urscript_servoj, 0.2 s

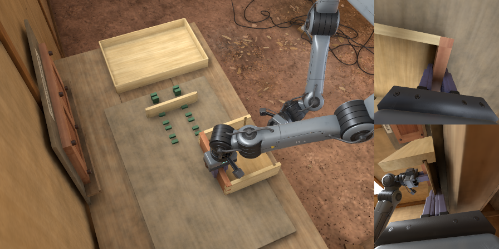R joints -6 -1 -58 44 52 39 -58, 354 6 31, 94 34 0, 0 0 -100, 4. L joints 27 -7 -20 53 -17 -80 -53, 535 57 52, 0 1 -100, 100 0 0, 22. Torso joints 699. Base. Camera 839 526 1180, -21 -51 -84, -92 39 -1
servoj([-0.1001, -0.0204, -1.0132, 0.7664, 0.9113, 0.6771, -1.0165]) # right
rq_move(244) # right
servoj([0.4676, -0.1161, -0.3562, 0.9186, -0.2891, -1.3877, -0.9201]) # left
rq_move(195) # left
set_torso([0.699])
set_base([0.000, 0.000, 0.0000])

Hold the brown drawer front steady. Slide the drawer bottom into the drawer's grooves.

servoj([-0.0980, -0.0220, -1.0122, 0.7660, 0.9113, 0.6766, -1.0169]) # right
rq_move(190) # right
servoj([0.4642, -0.1170, -0.3533, 0.9221, -0.2926, -1.3907, -0.9217]) # left
rq_move(255) # left
set_base([0.000, 0.000, 0.0001])
